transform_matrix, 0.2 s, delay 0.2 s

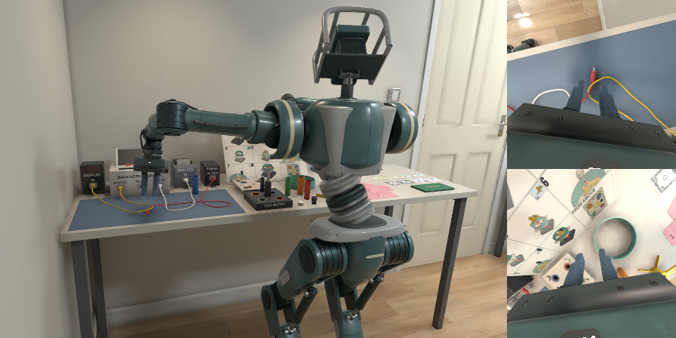R 483 -18 184, 23 -13 -97, -49 -87 0, 28. L 285 596 75, -23 12 -97, 44 90 1, 28. Base. Camera -909 644 460, 91 -33 -24, -33 -94 3
right matrix: 0.839 -0.494 0.230 0.483 -0.477 -0.870 -0.126 -0.018 0.262 -0.004 -0.965 0.184; gripper: 0.028
left matrix: -0.868 0.441 -0.226 0.285 0.424 0.897 0.122 0.596 0.257 0.010 -0.966 0.075; gripper: 0.028
base: 0.000 0.000 0.000

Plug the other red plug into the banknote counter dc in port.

right matrix: 0.839 -0.494 0.229 0.483 -0.478 -0.869 -0.127 -0.018 0.261 -0.003 -0.965 0.184
left matrix: -0.921 0.308 -0.240 0.278 0.295 0.951 0.091 0.604 0.256 0.013 -0.967 0.058
